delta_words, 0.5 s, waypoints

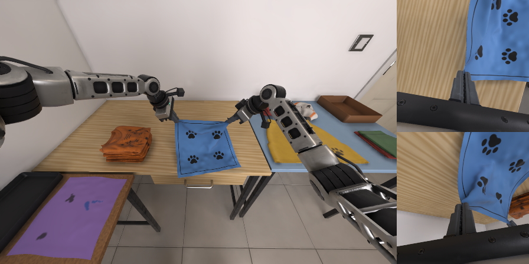R 148 366 488, -46 80 39, -59 5 -81, 2. L -102 365 491, 31 90 30, -1 32 -95, 2. Base. Head 0 42. Camera 1330, 0 67 74, 100 0 0

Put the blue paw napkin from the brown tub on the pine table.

R down 22 away 17 tipaway 0 close 2 L down 21 away 18 tipaway 1 close 2 B500500500 E500500
